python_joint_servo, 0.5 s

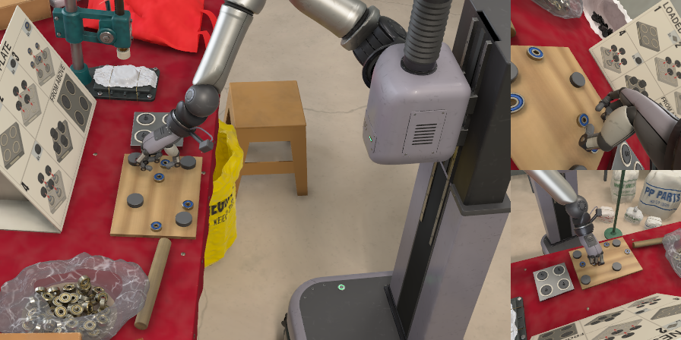R joints 126 22 27 106 60 31 -80, 546 -97 36, -1 -1 -100, 100 3 -1, 17, tips 13 18 90, 14 59 91, 5 37 62, -9 34 55. Torso joints 666. Base. Camera 586 1229 1322, -13 -71 -70, -99 14 4
arm.servo_j([2.191, 0.392, 0.475, 1.848, 1.040, 0.534, -1.403])
arm.gripper.move(0.017)
arm.move_thumb(0.013, 0.018, 0.090)
arm.move_index(0.014, 0.059, 0.091)
arm.move_middle(0.005, 0.037, 0.062)
arm.move_ring(-0.009, 0.034, 0.055)
torso.move(0.666)
base.move(0.000, 0.000, 0.000)

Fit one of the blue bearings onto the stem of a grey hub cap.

arm.servo_j([2.132, 0.408, 0.489, 1.834, 0.946, 0.545, -1.343])
arm.gripper.move(0.018)
arm.move_thumb(0.014, 0.018, 0.090)
arm.move_index(0.014, 0.061, 0.091)
arm.move_middle(0.005, 0.036, 0.063)
arm.move_ring(-0.009, 0.034, 0.056)
